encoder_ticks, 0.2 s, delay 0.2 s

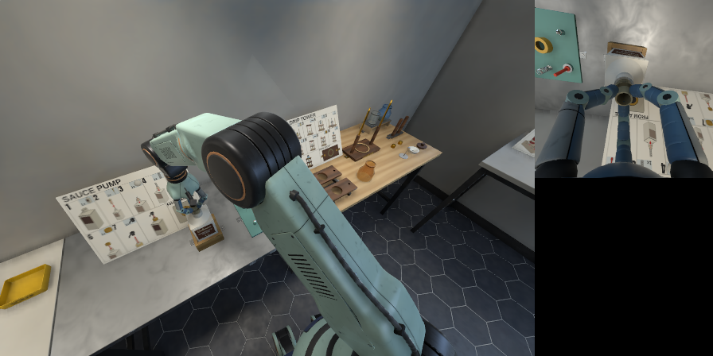R joints -32 41 74 -6 61 -45, 499 314 224, -1 -3 -100, 18 98 -3, 19, tips 0 -17 146, 15 9 146, -15 8 146. Torso joints 285. Base. Camera 47 186 794, 64 -21 -74, -31 -95 0
1683,2509,2891,1985,2738,1534,19,0,-17,146,15,9,146,-15,8,146,285,0,0,2048

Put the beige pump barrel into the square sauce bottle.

1684,2525,2899,1984,2713,1535,4,0,-6,141,0,0,138,-1,0,138,285,0,0,2048
